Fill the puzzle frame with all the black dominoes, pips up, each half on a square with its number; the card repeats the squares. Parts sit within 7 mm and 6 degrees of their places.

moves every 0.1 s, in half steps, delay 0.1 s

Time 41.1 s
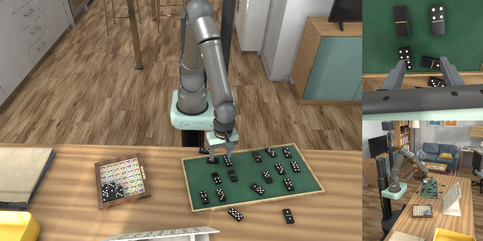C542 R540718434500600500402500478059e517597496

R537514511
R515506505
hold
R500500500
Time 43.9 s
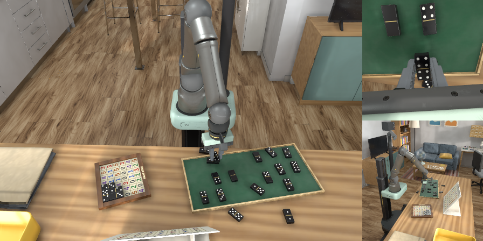C542 R525718432500600500402500478024e511597496

R392500479
R391500482500498500500
R393500481500498500500
R392500479
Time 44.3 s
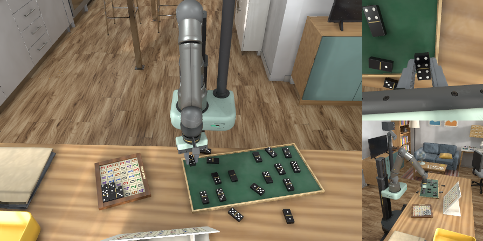C542 R501718428501600500403501476024e504599494

R392500479499498503500
R393502481
R393500481500498500500
R392500479
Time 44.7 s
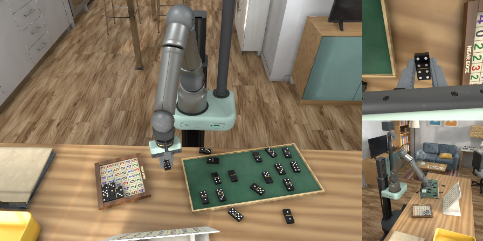C542 R477719424500600500403500475024e495602489

R392500479500498500500
R393500481498496501500
R391500482
R392500479500498500500
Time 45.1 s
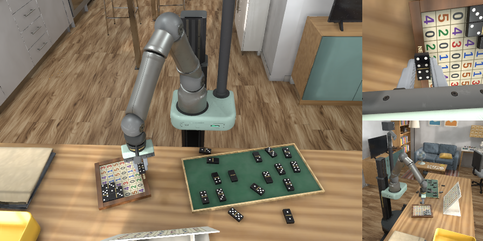C542 R456718420500600500404501472024e487606485

R394502480
R400506481499498503500
R414510484
R434518488
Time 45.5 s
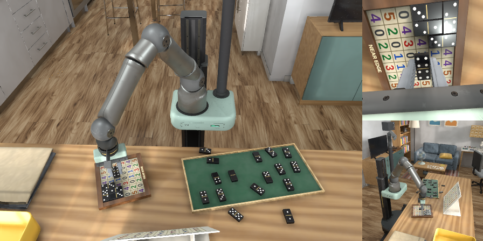C542 R430719415500600500404500471024e473615478

R461516493500500500500
R485508495
hold
R500500500
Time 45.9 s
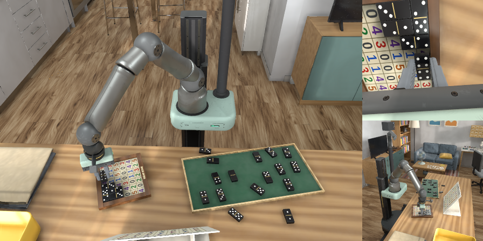C542 R422722414500600500404500471024e470618476

hold
hold
R500508500
R500516500500502500500
R502520499
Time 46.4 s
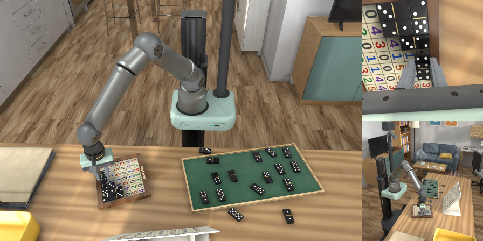C542 R422723414500600500404500471024e470619476

R501520497
R498514497
R496504498
R497500499
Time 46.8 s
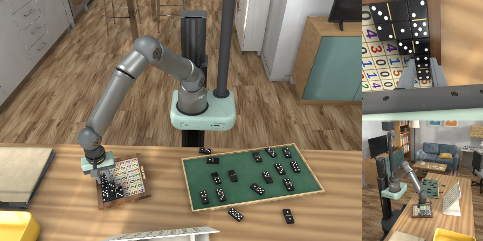C542 R422727413500600500404500472024e469620475

hold
hold
hold
R500500500500500500517
hold
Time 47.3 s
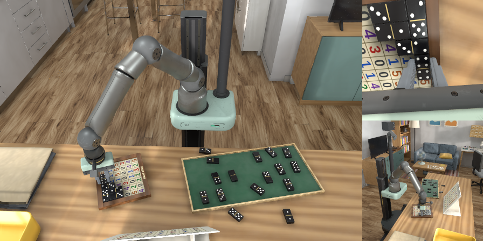C542 R422727413500600500404500472035e469621474

hold
hold
R502490499
R503472498
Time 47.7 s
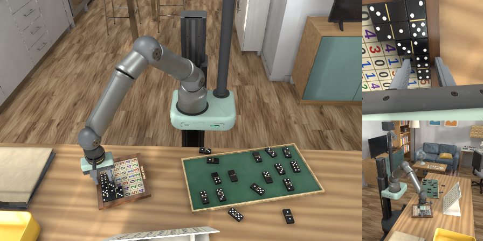C542 R422726413500600500404500472041e469620475

R523462496
R557468489500502500500
R585480482
R599490478500504500500
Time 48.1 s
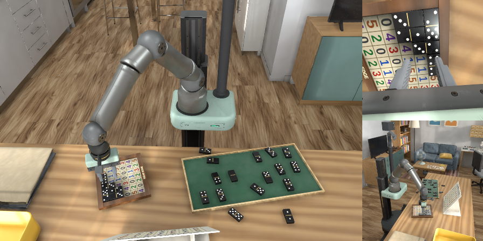C542 R433719411500600500404500472041e476615476

R606496478
R608500477500504500500
R606500478500504500500
R606500478502504499500
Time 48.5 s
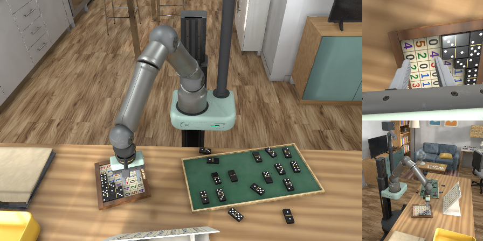C542 R454719406499600500403499475041e484612476

R605500477500504500500
R606500478499504498500
R606500478499504498500
R605500477500504500500
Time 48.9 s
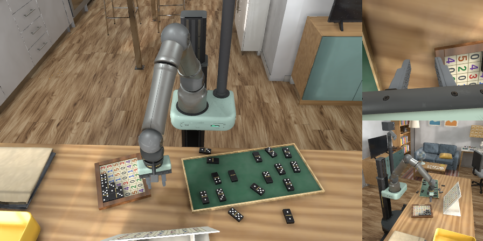C542 R480719400500600500402500479041e497610474

R606500478502504499500
R606500478502504499500
R605500477500504500500
R606500478500504500500
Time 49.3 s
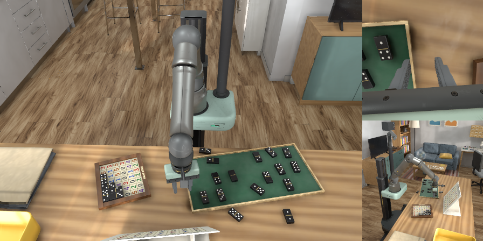C542 R504719395500600500402500482041e507611471

R606500478500504500500
R606500478500504500500
R606500478499504498500
R606500478499504498500
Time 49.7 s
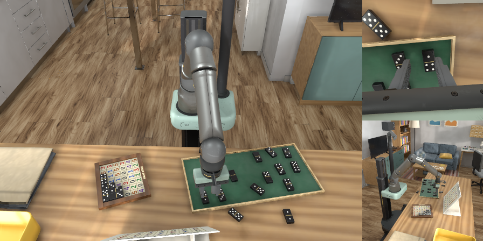C542 R525719391500600500401500485041e514614468

R606500478500506500500
R607502476
R605502477500504500500
R604500479499504498500
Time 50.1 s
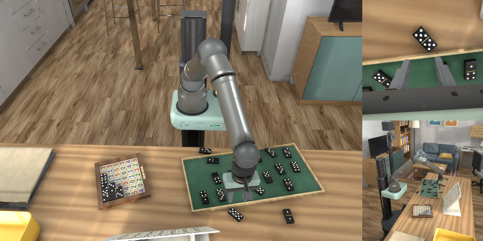C542 R551719385499600501401500489041e528621462

R606500478499504498500
R606500478500504500500
R603504478500504500500
R600504480499504498500
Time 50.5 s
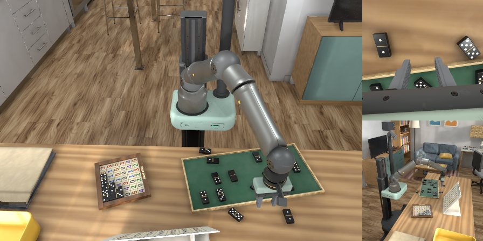C542 R572719380500600501400500492041e537628459

R586510481
R566516486498502501500
R539516491
hold
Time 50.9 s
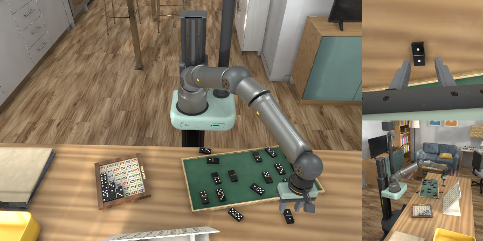C542 R590722377499600500400499494041e548642454

R502500499499500498500
hold
hold
R500520500
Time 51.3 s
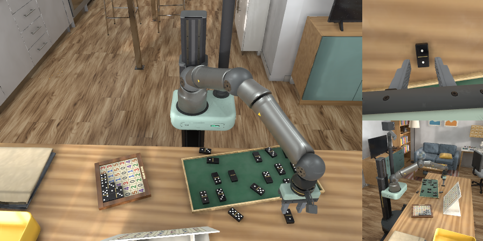C542 R590722377500600500400500494041e548642454

R500538500500502500500
R500540500
R500530500
R500516500
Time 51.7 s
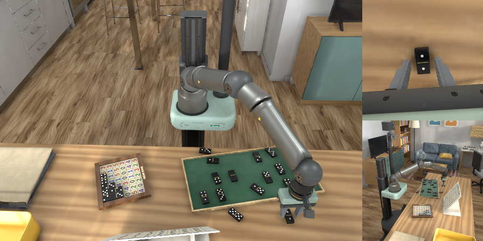C542 R590730377500600500400500495041e549645453

hold
hold
R500500500500500500475
hold
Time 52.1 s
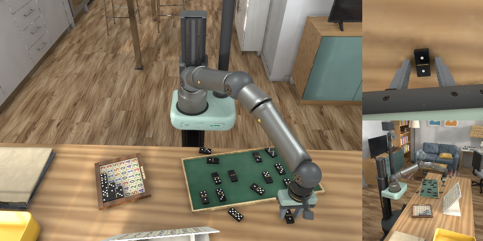C542 R590730377500600500400500495041e549645453

hold
hold
R500496500
R500480500500500500492
R494462501
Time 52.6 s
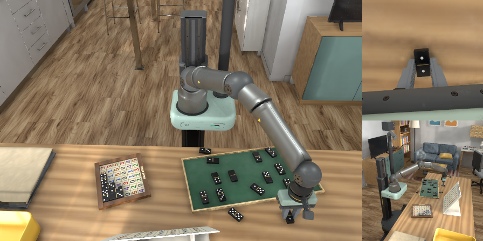C542 R590730377500600500400500495024e549645453

R470452509
R443452513500498500500
R418466519502496499500
R402484524502496499500
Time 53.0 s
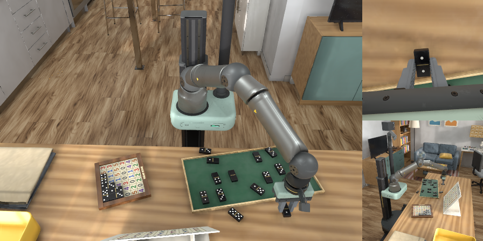C542 R583720378500600499400500494024e545636456

R396494525500496500500
R397498527501496502500
R396500525501496502500
R396500525500496500500
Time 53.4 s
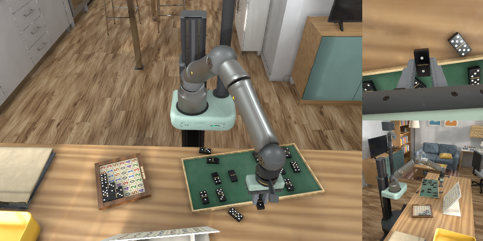C542 R558719385500600500400500491024e530621463

R396500525500494500500
R396500525
R396498525501496502500
R396498525501494502500
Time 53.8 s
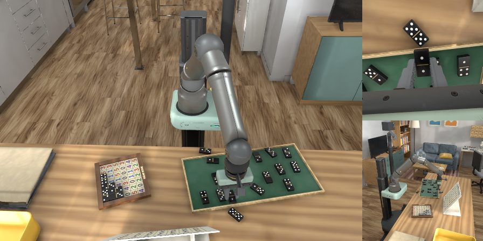C542 R538719390500600500401500488024e521615467

R396500525
R396500525500496500500
R396500525500494500500
R396500525
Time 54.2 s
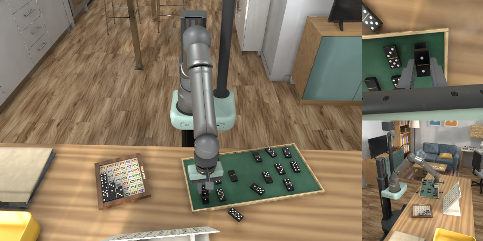C542 R512718396500600500401500483024e508610473

R396500525500496500500
R397500527500494500500
R396500525501496502500
R396498525501496502500
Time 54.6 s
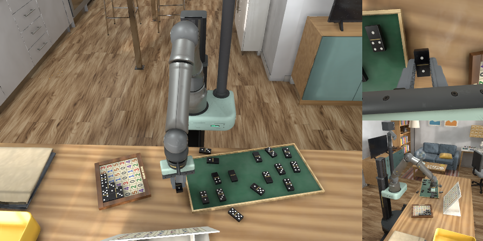C542 R489719402500600500402500479024e499608476

R396498525500496500500
R396500525500496500500
R396500525500494500500
R396500525
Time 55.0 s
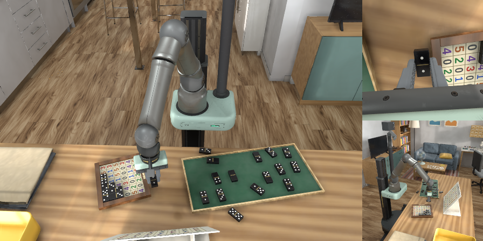C542 R469718407500600500403500477024e492608478

R396500525501496502500
R398502524501494502500
R401504525
R407508523500498500500
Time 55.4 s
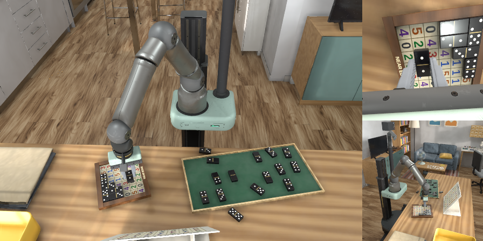C542 R445719413500600500404500473024e482611479

R427514518500498500500
R451518511498498501500
R475512506
hold
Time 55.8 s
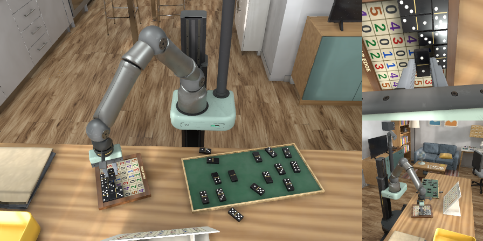C542 R429721417500600500404500471024e474614479

hold
hold
R499508498
R501516497
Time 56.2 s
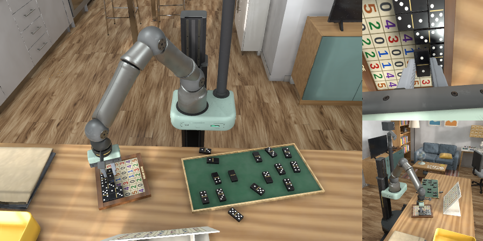C542 R428722418500600500404499471024e473615479

R500518496
R499512494
hold
hold
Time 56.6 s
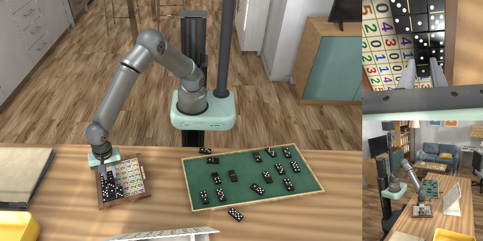C542 R428725417500600500404500471024e472616478

R500500500
hold
R500500500502500499540
R500500500502500499540
R500500500500500500539
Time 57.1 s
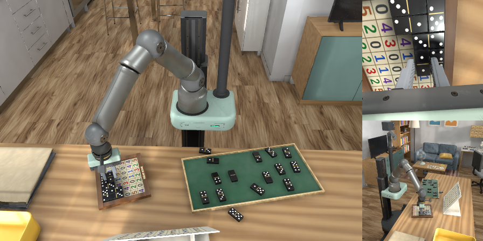C542 R428725416500600500404500471044e472616477

hold
R500496500
R500482500
R507466500
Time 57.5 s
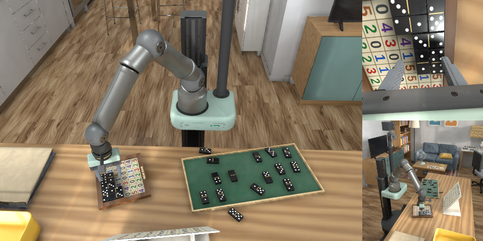C542 R428724417500600500404500471064e472616477

R537462496500506500500
R569470494500510500500
R588482491500516500500
R598494492500520500500
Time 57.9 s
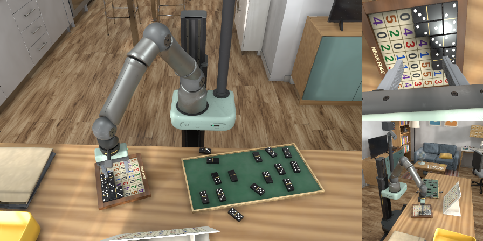C542 R438717415500600500403500476067e478612480

R604498491500522500500
R604498491500524500500
R604500491502526499500
R603502492502524499500
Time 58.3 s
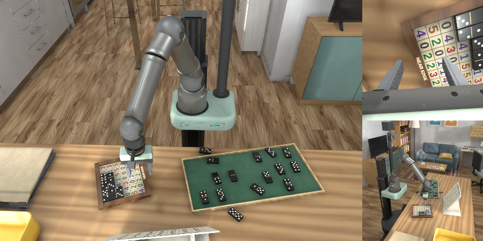C542 R464717413500600500400500497067e493606481

R602500490499524498500
R603500489499526498500
R604500491500526500500
R604500491500524500500
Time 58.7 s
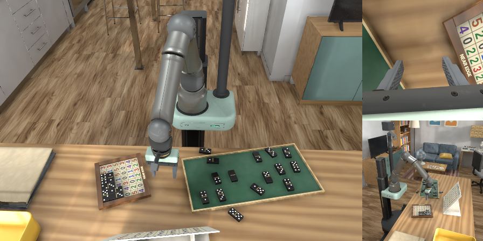C542 R487717411500600500401500516067e503604482

R603500492500524500500
R603500492500524500500
R604500491500524500500
R603500489499526498500
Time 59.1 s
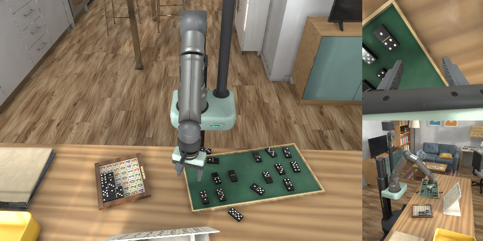C542 R507717409499600500405499532067e510604482

R603500489501526497500
R604500491502524499500
R603500492500524500500
R603500492500526500500
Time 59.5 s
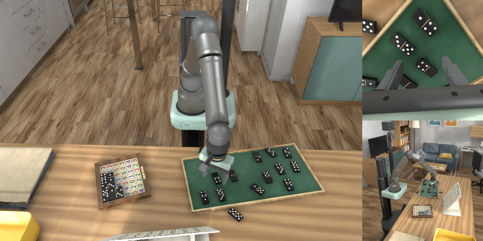C542 R533717406500600500415500552067e522606480

R602500490500526500500
R603502489499524498500
R600504491499522498500
R594506493500518500500
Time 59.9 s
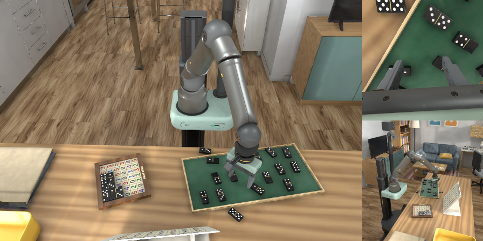C542 R553717404500600500425500566067e530609478

R573512493500514500500
R551516495499508498500
R524512497499504498500
hold
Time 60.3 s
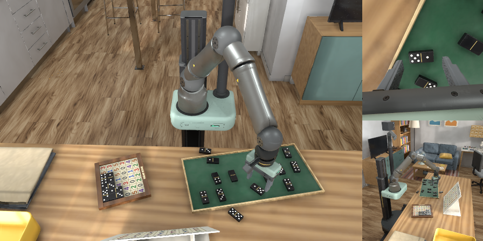C542 R568720403500600500431500573067e539614475

R500500500
hold
R500502500500500500494
R500518500
R500536500
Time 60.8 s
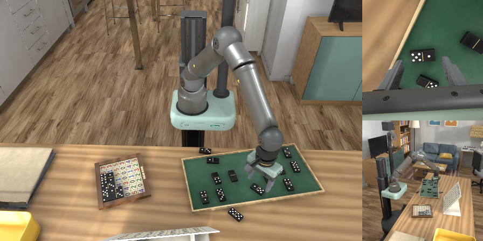C542 R568721403500600500431500573061e539615474

R500540500
R500530500
R498516501
hold
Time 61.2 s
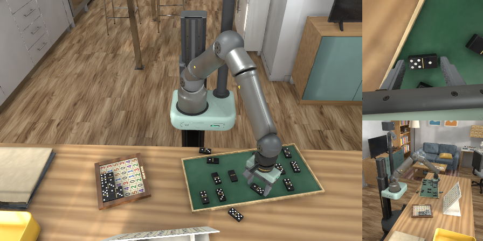C542 R568728403500600500431500573061e541617472

hold
hold
R500500500500498500481
hold
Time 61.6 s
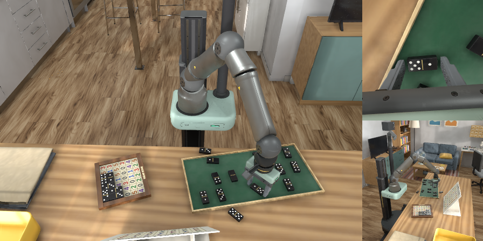C542 R568728403500600500431500572050e540617472

hold
hold
R500488500
R498470501
R480460502500506500500
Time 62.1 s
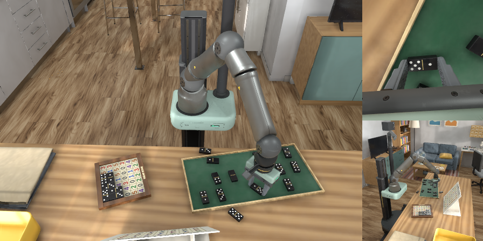C542 R568726403500600500431500572050e540616473

R448458506500514500500
R418468512500524500500
R402484515500532500500
R395496516501540502500
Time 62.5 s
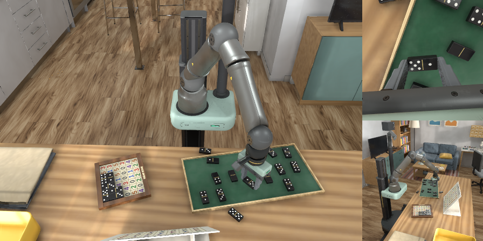C542 R555719405500600500441501581050e532609478

R391498517501544502500
R393500516500546500500
R393500516500546500500
R392500514500546500500
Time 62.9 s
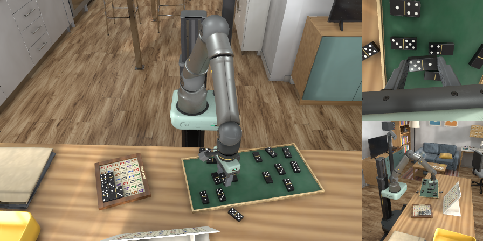C542 R531718409500600500472500596050e525605482

R393500516500546500500
R393500516501546502500
R393500516501546502500
R393500516500544500500
